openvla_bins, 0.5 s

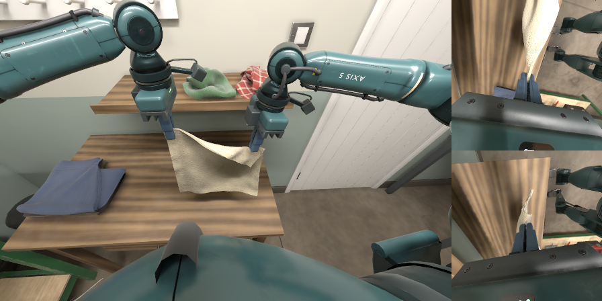R 77 -12 452, -16 72 68, 22 70 -68, 2. L -133 -42 404, 0 70 71, 5 71 -70, 3. Base. Head -12 46. Camera 1403, 0 -70 -72

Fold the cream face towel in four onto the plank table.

123 147 147 114 88 167 4 154 97 99 125 86 170 1 128 128 128 128 128
